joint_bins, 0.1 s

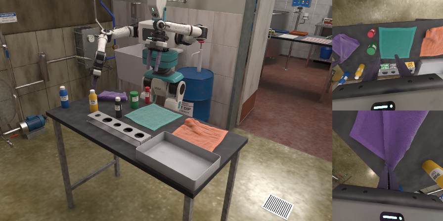R joints 91 13 -110 51 -94 67 -91, 674 -166 55, 28 -13 -95, 72 69 12, 4. L joints 113 42 -97 81 97 -88 34, 582 261 281, 26 -2 -96, 8 100 0, 50. Torso joints 391. Base. Camera 1928 1096 791, -79 -42 -45, -49 87 3

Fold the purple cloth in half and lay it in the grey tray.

124 125 129 117 129 126 121 0 128 128 128 128 128 128 128 100 128 128 128 128
